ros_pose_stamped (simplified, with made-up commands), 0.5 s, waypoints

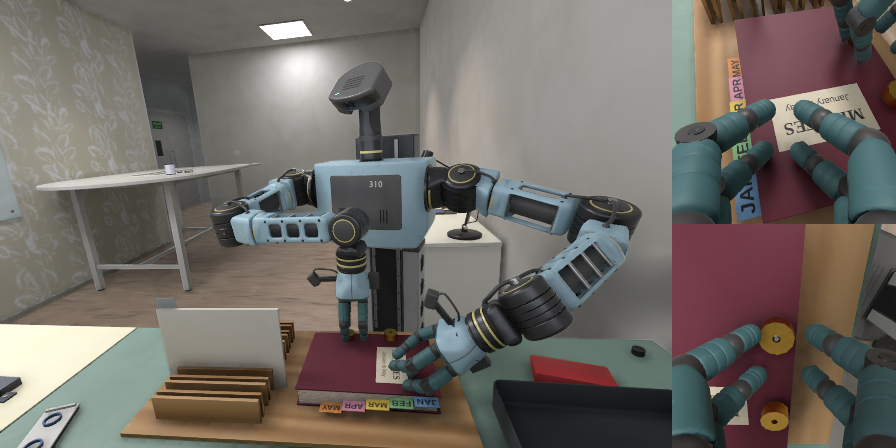R 353 57 61, 0 0 -100, -94 -34 0, 31, tips 18 -24 131, 19 23 131, -19 22 131, -19 -22 131. L 446 186 71, 6 -79 -61, -100 -7 0, 12, tips 18 14 131, 19 -14 131, -19 -16 132, -19 13 131. Base. Camera 896 298 438, -87 -43 -24, -43 90 -6
right_pose: {position: {x: 0.3528, y: 0.0574, z: 0.0614}, orientation: {x: -0.819, y: 0.574, z: -0.002, w: 0.001}}
right_gripper: {position: 0.0307}
right_thumb: {thumb_x: 0.0183, thumb_y: -0.0239, thumb_z: 0.1311}
right_index: {index_x: 0.0186, index_y: 0.0229, index_z: 0.1307}
right_middle: {middle_x: -0.0186, middle_y: 0.0219, middle_z: 0.1309}
right_ring: {ring_x: -0.0186, ring_y: -0.0221, ring_z: 0.1308}
left_pose: {position: {x: 0.4462, y: 0.1856, z: 0.0713}, orientation: {x: 0.656, y: -0.614, z: 0.322, w: 0.298}}
left_gripper: {position: 0.0120}
left_thumb: {thumb_x: 0.0184, thumb_y: 0.0144, thumb_z: 0.1314}
left_index: {index_x: 0.0186, index_y: -0.0138, index_z: 0.1311}
left_middle: {middle_x: -0.0186, middle_y: -0.0161, middle_z: 0.1318}
left_ring: {ring_x: -0.0186, ring_y: 0.0129, ring_z: 0.1311}
base: {forward: 0.0000, left: 0.0000, turn_left: 0.000}

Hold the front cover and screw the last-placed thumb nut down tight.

right_pose: {position: {x: 0.3404, y: 0.0385, z: 0.0614}, orientation: {x: -0.998, y: -0.067, z: -0.001, w: 0.002}}
right_gripper: {position: 0.0294}
right_thumb: {thumb_x: 0.0179, thumb_y: -0.0227, thumb_z: 0.1309}
right_index: {index_x: 0.0186, index_y: 0.0227, index_z: 0.1313}
right_middle: {middle_x: -0.0186, middle_y: 0.0227, middle_z: 0.1311}
right_ring: {ring_x: -0.0186, ring_y: -0.0229, ring_z: 0.1308}
left_pose: {position: {x: 0.4448, y: 0.1872, z: 0.0685}, orientation: {x: 0.658, y: -0.613, z: 0.319, w: 0.300}}
left_gripper: {position: 0.0117}
left_thumb: {thumb_x: 0.0184, thumb_y: 0.0145, thumb_z: 0.1307}
left_index: {index_x: 0.0186, index_y: -0.0143, index_z: 0.1312}
left_middle: {middle_x: -0.0186, middle_y: -0.0108, middle_z: 0.1298}
left_ring: {ring_x: -0.0186, ring_y: 0.0142, ring_z: 0.1313}
base: {forward: -0.0001, left: -0.0001, turn_left: 0.000}
